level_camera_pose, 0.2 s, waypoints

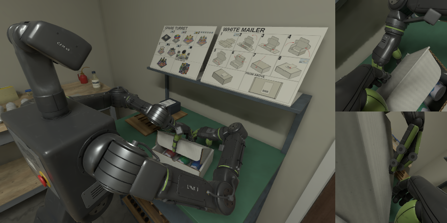R 154 561 661, -22 93 29, -81 -34 48, 43, tips 15 18 125, 21 75 125, 4 76 125, -12 76 122, -28 78 109. L 64 500 591, 6 100 2, -80 6 -60, 90, tips 15 5 125, 20 -102 125, 4 -99 125, -12 -97 122, -28 -97 106. Base. Camera 1501, -1 48 88, 100 1 0
R538640415478593529419466548043t500500500i500500500m500500500r500500500l500500500 L516625398506600502420506440090t500500500i500500500m500500500r500500500l500500500 B500500500

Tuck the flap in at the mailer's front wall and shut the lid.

R538641415478593529419466548043t500501500i501501500 L514629396506600503420507441078t498494501i500502500m500501500
